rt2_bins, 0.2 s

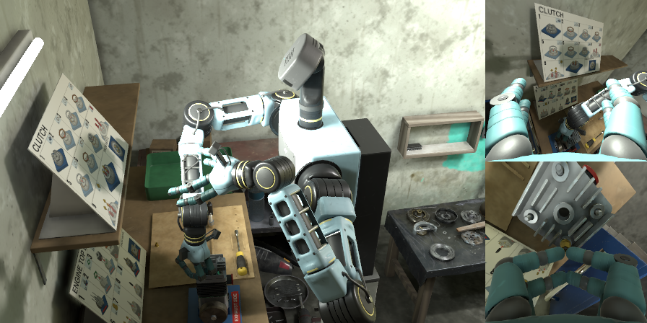R 403 90 207, 8 5 -100, -58 81 0, 1, tips 19 -9 108, 19 8 108, -19 6 107, -19 -6 107. L 385 205 640, 74 -59 -32, -54 -81 24, 112, tips 19 66 131, 19 -66 131, -19 -66 131, -19 66 131. Base. Camera 399 1167 1305, -11 -83 -55, -99 16 -3

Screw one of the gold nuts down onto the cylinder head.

0 130 121 127 129 127 38 255 128 129 127 128 126 127 128 127 127 128 129 127 128 128 128 128 128 128 0 128 128 128 128 128 128 128 128 128 128 128 128 128 128 128
